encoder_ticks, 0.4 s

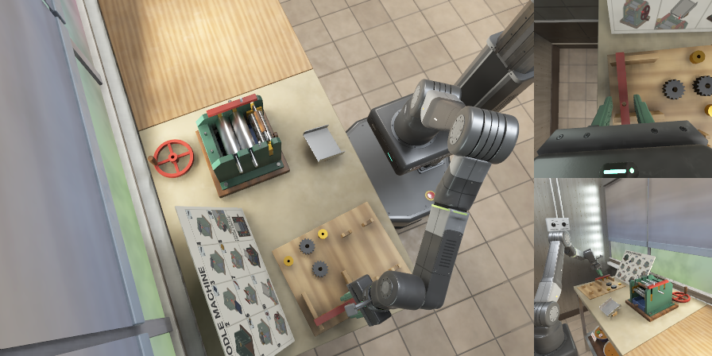R joints -52 46 65 -19 55 57, 558 448 86, 37 3 -93, 9 -100 0, 38. Torso joints 291. Base. Camera 729 362 1144, -9 -30 -95, -93 37 -3
1452,2577,2790,1827,2673,2694,38,291,0,0,2048

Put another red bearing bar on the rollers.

1456,2582,2787,1827,2670,2691,38,291,0,0,2048
